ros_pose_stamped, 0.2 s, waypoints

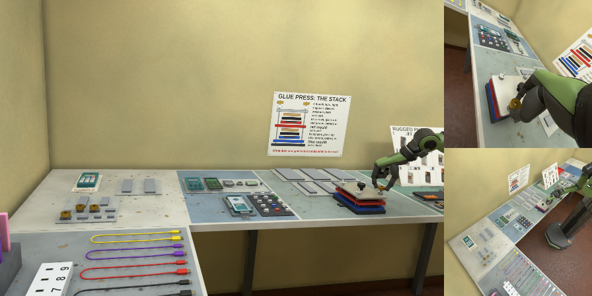R 333 -238 98, 2 0 -100, 98 -21 2, 12, tips 16 27 124, 15 64 125, 6 44 64, -10 42 57. Base. Camera 566 1071 478, 28 -93 -23, -95 -31 7
pose: {position: {x: 0.3330, y: -0.2383, z: 0.0978}, orientation: {x: 0.779, y: 0.627, z: 0.009, w: 0.008}}
gripper: {position: 0.0117}
thumb: {thumb_x: 0.0158, thumb_y: 0.0275, thumb_z: 0.1242}
index: {index_x: 0.0154, index_y: 0.0641, index_z: 0.1252}
middle: {middle_x: 0.0061, middle_y: 0.0443, middle_z: 0.0639}
ring: {ring_x: -0.0100, ring_y: 0.0420, ring_z: 0.0572}
base: {forward: 0.0000, left: 0.0000, turn_left: 0.000}

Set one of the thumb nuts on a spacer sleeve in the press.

pose: {position: {x: 0.3331, y: -0.2376, z: 0.0948}, orientation: {x: 0.779, y: 0.627, z: 0.009, w: 0.007}}
gripper: {position: 0.0000}
thumb: {thumb_x: 0.0155, thumb_y: 0.0295, thumb_z: 0.1242}
index: {index_x: 0.0154, index_y: 0.0621, index_z: 0.1252}
ring: {ring_x: -0.0099, ring_y: 0.0412, ring_z: 0.0580}
